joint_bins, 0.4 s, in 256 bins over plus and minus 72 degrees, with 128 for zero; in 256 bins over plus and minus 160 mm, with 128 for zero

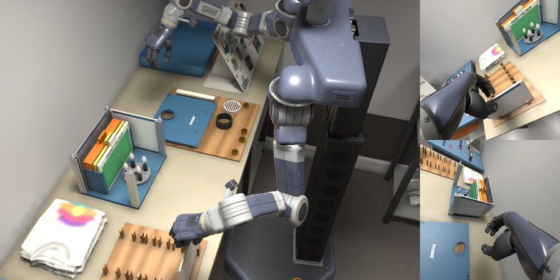R joints 46 64 -55 91 72 -87 -17, 533 -183 1083, 0 0 -100, 66 75 0, 27, tips 15 25 125, 24 67 125, 6 68 125, -10 40 66, -22 39 60. L joints 97 28 -36 106 55 -102 -43, 320 478 994, 5 -1 -100, -99 11 -5, 19, tips 15 -30 124, 24 -64 125, 6 -64 125, -10 -40 66, -21 -39 60. Torso joints 647. Base. Camera 174 1111 2055, 10 -69 -72, -99 -14 0

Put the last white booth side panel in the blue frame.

128 128 128 128 128 128 128 72 128 128 128 128 128 128 128 128 128 128 128 128 128 128 128 125 125 132 127 125 128 125 51 128 128 128 128 128 128 128 128 128 128 128 128 128 128 128 128 128 128 128
